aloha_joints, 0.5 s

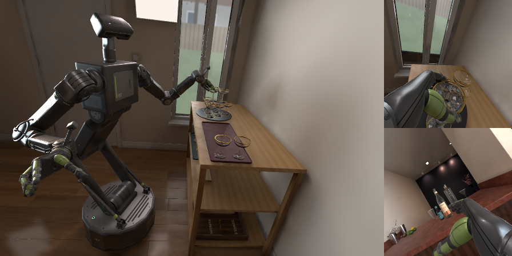R joints -41 25 38 129 131 41 -29, 314 -572 1031, 95 -30 -12, -23 -89 40, 96, tips 15 -12 123, 21 106 124, 4 106 125, -13 107 122, -28 104 102. L joints 25 43 20 100 -5 -89 99, 481 643 1070, 74 26 -62, 34 -94 1, 80, tips 16 0 125, 21 -97 125, 3 -92 126, -12 -90 122, -28 -91 108. Torso joints 427. Base. Camera 729 -840 1386, -24 88 -42, 95 30 9
[0.429, 0.744, 0.346, 1.748, -0.096, -1.560, 1.735, 0.83, 0.016, 0.000, 0.125, 0.021, -0.097, 0.125, 0.003, -0.092, 0.126, -0.012, -0.090, 0.122, -0.028, -0.091, 0.108, -0.722, 0.440, 0.665, 2.250, 2.290, 0.715, -0.509, 1.00, 0.015, -0.012, 0.123, 0.021, 0.106, 0.124, 0.004, 0.106, 0.125, -0.013, 0.107, 0.122, -0.028, 0.104, 0.102, 0.427, 0.000, 0.000, 0.000]

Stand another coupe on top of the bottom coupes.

[0.407, 0.761, 0.385, 1.703, -0.108, -1.526, 1.742, 0.68, 0.016, -0.020, 0.126, 0.020, -0.082, 0.127, 0.004, -0.083, 0.125, -0.012, -0.089, 0.122, -0.028, -0.091, 0.108, -0.722, 0.441, 0.666, 2.251, 2.291, 0.716, -0.510, 1.00, 0.015, -0.012, 0.123, 0.021, 0.106, 0.124, 0.004, 0.106, 0.125, -0.013, 0.107, 0.122, -0.028, 0.104, 0.102, 0.426, 0.000, 0.000, 0.000]
